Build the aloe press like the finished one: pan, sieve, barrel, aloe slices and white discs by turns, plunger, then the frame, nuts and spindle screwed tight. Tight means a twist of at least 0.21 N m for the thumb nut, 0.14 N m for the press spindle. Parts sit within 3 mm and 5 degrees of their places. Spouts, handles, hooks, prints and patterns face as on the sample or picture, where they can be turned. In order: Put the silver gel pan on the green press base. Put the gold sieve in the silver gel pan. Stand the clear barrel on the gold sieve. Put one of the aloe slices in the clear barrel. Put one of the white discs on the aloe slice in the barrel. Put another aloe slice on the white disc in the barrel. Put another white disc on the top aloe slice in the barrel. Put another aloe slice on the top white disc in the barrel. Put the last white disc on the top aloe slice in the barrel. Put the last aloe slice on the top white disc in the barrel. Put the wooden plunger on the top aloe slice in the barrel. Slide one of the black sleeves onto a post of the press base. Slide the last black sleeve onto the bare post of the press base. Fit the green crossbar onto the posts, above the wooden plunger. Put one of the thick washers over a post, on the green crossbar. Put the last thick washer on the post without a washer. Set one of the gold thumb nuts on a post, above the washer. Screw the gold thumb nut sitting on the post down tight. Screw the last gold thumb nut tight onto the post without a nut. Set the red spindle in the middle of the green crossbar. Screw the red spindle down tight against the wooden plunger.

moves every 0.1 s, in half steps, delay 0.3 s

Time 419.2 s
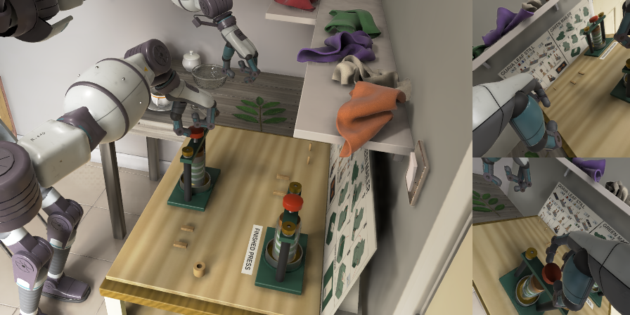C536 R483662493500600501598500522015t507534634i541582636m508556587e412620381 L514656566501600499416502555021t525471633i525413635m509445592e422599674

Rt510505496i493491496
Rt505497498i496499499
Rt502497499i499502500
Rt501496499i500504499
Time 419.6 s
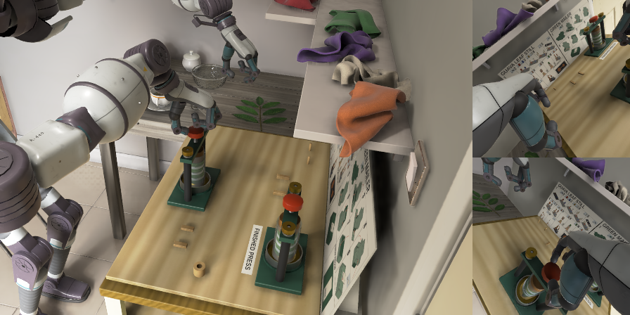C536 R483662493500600501598500521021t519531635i529588636m508556587e412620380 L514656566501600499416502555021t525471633i525413635m509445592e423599674

Rt498497500i503503500
Rt491499500i510501500
Rt483502500i516496500
Rt481506500i517493500
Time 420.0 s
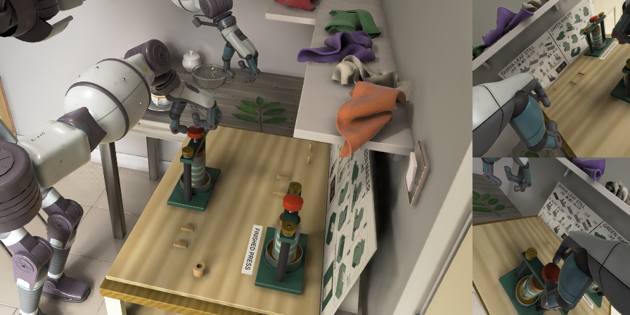C536 R483662493500600501598500522026t524526634i525590635m508556587e412620381 L514656567501600499416502555021t525471633i525413635m509445592e422599674

Rt487507500i510492500
Rt497509499i502492499
Rt504510499i496491498
Rt507510498i495490497
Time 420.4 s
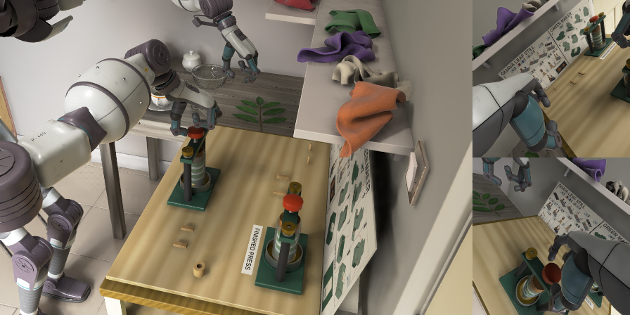C536 R483662493500600501598500522024t507527634i542588636m508556587e412620381 L514656567501600499416502555021t525471633i525413635m509445592e422599674

Rt508506499i496494498
Rt508505499i495495498
Rt509504499i493496498
Rt511504498i492496497
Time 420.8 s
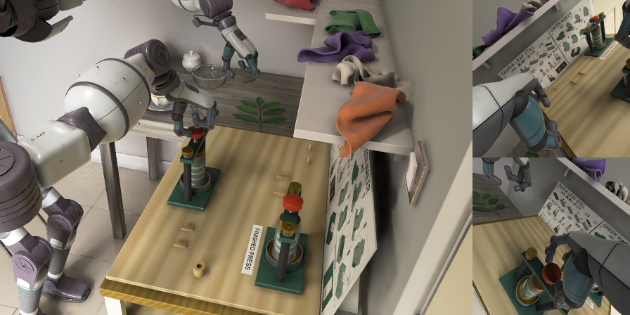C536 R483662493500600501598500521012t504536633i544580635m508556587e412620381 L514656566501600499416502555021t525471633i525413635m509445592e422599674

Rt512503498i491496497
Rt514503497i491495497
R502504502t513504496i491493496
Rt511505496i492492496
